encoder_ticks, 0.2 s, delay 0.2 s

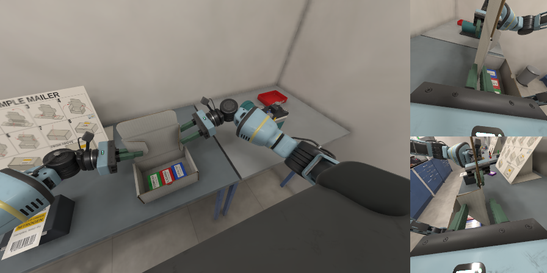R joints 70 32 -42 78 119 -69 105, 560 -94 939, -3 96 -26, 100 3 0, 49. L joints 86 38 -78 77 -31 49 -91, 566 70 912, 3 -97 -25, -100 -3 0, 8. Torso joints 425. Base. Camera 178 -31 1334, 63 -26 -73, -39 -92 0
2844,2410,1573,2933,3405,1263,3247,49,3028,2485,1165,2928,1698,2602,1009,8,425,0,0,2048

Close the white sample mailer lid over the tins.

2862,2361,1554,2913,3376,1289,3264,0,3028,2486,1164,2932,1696,2594,1013,5,425,0,0,2048
